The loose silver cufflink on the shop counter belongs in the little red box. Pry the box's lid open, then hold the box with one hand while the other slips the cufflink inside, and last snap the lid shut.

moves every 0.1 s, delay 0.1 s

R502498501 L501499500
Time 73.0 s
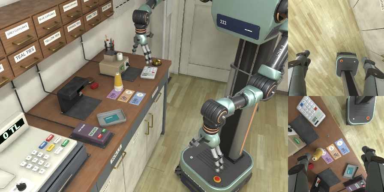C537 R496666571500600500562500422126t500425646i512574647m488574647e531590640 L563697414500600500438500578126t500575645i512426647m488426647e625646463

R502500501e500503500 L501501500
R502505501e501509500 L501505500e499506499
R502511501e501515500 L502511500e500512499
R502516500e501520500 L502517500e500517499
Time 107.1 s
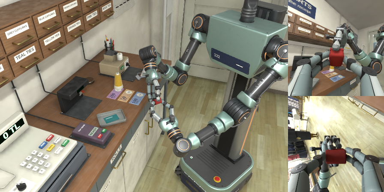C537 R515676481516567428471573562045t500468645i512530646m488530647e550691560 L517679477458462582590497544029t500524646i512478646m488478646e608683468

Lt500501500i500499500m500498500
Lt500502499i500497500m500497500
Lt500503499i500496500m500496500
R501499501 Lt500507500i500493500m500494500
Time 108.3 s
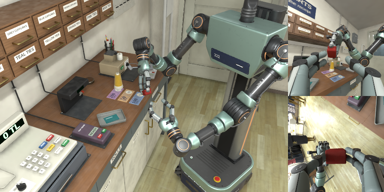C537 R500672497507572431473568569045t500468645i512530646m488530647e534685580 L517679477458462582590497544046t500532646i512469647m488469647e608683468

R451498534512517510500
R453500535513518511500
R457501535514518511500
R460502536515519510500
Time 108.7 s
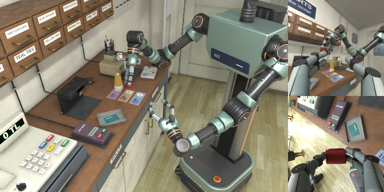C537 R478672512482582446483551584045t500468645i512530646m488530647e526677588 L517679477458462582590497544046t500532646i512469647m488469647e608683468

R464505539515520508500
R464507542515521506500
R464508545515521503500
R464510547514520499500
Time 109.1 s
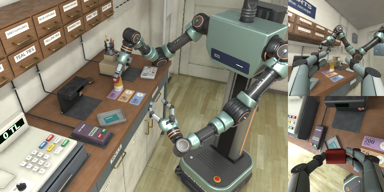C537 R460674529460588473504531595045t500468645i512530646m488530647e524675589 L517679477458462582590497544046t500532646i512469647m488469647e608683468

R464512547511518496500
R463512547509516494500
R464514547506514493500
R465517546503513493500
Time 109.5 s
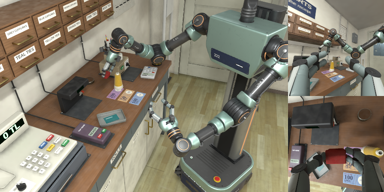C537 R444680549461592499530514594045t500468645i512530646m488530647e519669590 L517679477458462582590497544046t500532646i512469647m488469647e608683468

R469521544501512493500
R471525541499511494500
R475530536498510495500
R481533529497508496500
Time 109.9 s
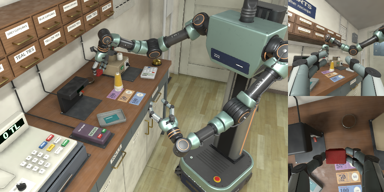C537 R429689569472596507548508587045t500468645i512530646m488530647e514662593 L517679477458462582590497544046t500532646i512469647m488469647e609683468

R486535523497506498500
R490536516498504499500
R494535509499503499500
R497533505
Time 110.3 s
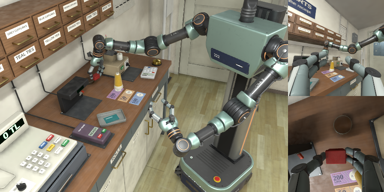C537 R422704579478597506557508582045t500468645i512530646m488530647e512659592 L517679477458462582590497544046t500532646i512469647m488469647e609683468

R499528503
R501523501500501501500
R501517500
R502512500500500500500
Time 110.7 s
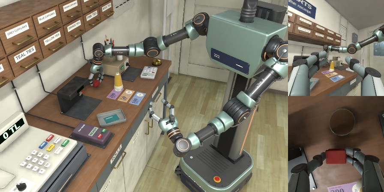C537 R420717581479598506558508581045t500468645i512530646m488530647e512659589 L517679477458462582590497544046t500532646i512469647m488469647e609683468

hold
R502500500
hold
hold
hold
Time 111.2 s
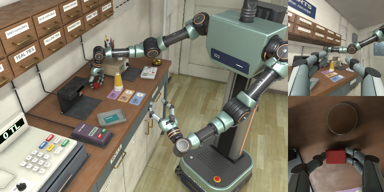C537 R420721581479598505558508581045t500468645i512530646m488530647e512659588 L517679477458462582590497544046t500532646i512469647m488469647e609683468

hold
R502497499
hold
R503497499
hold
R502498500
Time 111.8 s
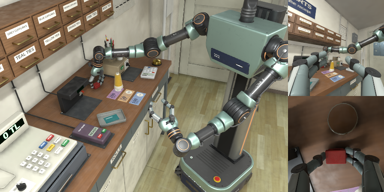C537 R421720581479598505558508581045t500468645i512530646m488530647e512659588 L517679477458462582590497544046t500532646i512469647m488469647e609683468

hold
Rt500508499i500494499m500493499
R502499500t500499500i500499500m500499500
Rt500499500i500501500m500502500
Rt500498500i500503500m500503500
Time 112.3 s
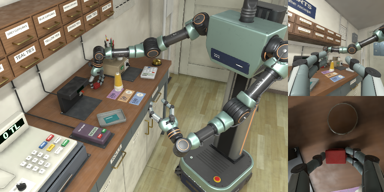C537 R421721581479598505558508581047t500467646i512531647m488531647e512659588 L517679477458462582590497544046t500532646i512469647m488469647e609683468

Rt500497500i500504500m500504500
Rt500492500i500508500m500508500
Rt500493500
hold
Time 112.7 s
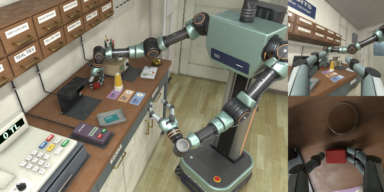C537 R421721581479598505558508581058t500461646i512536647m488537647e512659588 L517679477458462582590497544046t500532646i512469647m488469647e609683468

hold
hold
R502496500i500501500
R503491500
R505483499
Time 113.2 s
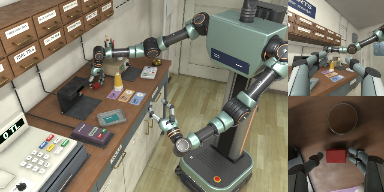C537 R421720581479598505558508581064t500459646i512540647m488540647e512659588 L517679477458462582590497544046t500532646i512469647m488469647e609683468

R507475499
R508469499
R508469498
R507474498
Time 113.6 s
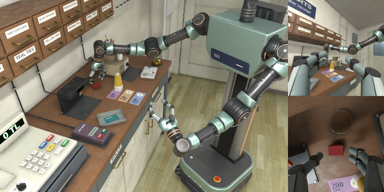C537 R423710580479598506558508581064t500458646i512540647m488540647e513660592 L517679477458462582590497544046t500532646i512469647m488469647e609683468

R506482499
R504490500
R503495500
hold
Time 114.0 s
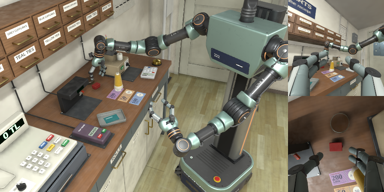C537 R424703580479598506558508581064t500458646i512540647m488540647e514660595 L517679477458462582590497544046t500532646i512469647m488469647e608683468

hold
R501498500
hold
hold
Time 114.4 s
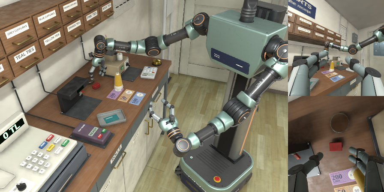C537 R424703580479598505558508581064t500458646i512540647m488540647e514660595 L517679477458462582590497544046t500532646i512469647m488469647e608683468

hold
hold
hold
hold
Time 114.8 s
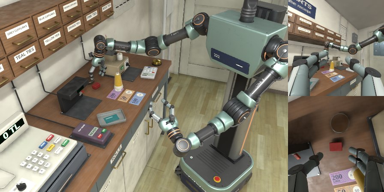C537 R424703580479598505558508581064t500458646i512540647m488540647e514660595 L517679477458462582590497544046t500532646i512469647m488469647e608683468

done
